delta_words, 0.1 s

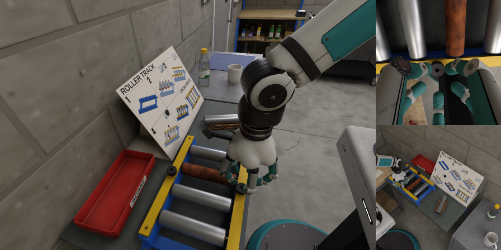R 120 404 284, 0 100 0, 98 0 22, 42, tips 0 -29 147, 27 -9 147, 17 24 146, -17 23 146, -27 -9 147. Base. Camera 527, -3 63 77, 100 5 0

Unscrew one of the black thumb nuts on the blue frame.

R left 2 down 19 near 1 close 2t500501500i499500500m500499501r500500501l501500500 B500500500
